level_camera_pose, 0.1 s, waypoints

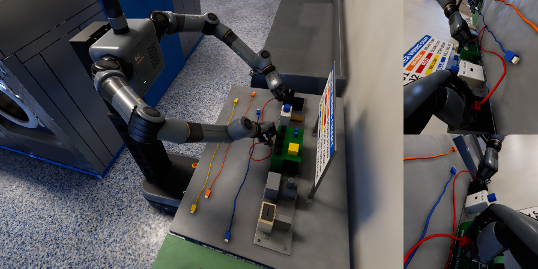R 201 787 634, 45 87 -17, 54 -11 83, 3, tips 15 31 123, 24 57 124, 6 45 64, -14 43 56. L 308 784 907, 52 83 -23, 8 21 97, 2, tips 13 -33 123, 24 -58 124, 6 -45 63, -14 -42 56. Camera 844, -9 74 66, 99 13 0
R550697409545587483554489583003t500500500i500500500m500500500r500500500 L577696477552583477508521597002t500500500i500500500m500500500r500500500

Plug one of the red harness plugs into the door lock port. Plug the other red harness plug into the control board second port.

R552697408547587484557484580000t507534485i497470483 L577697476551582477509522597000t508467485i497528484r500501502
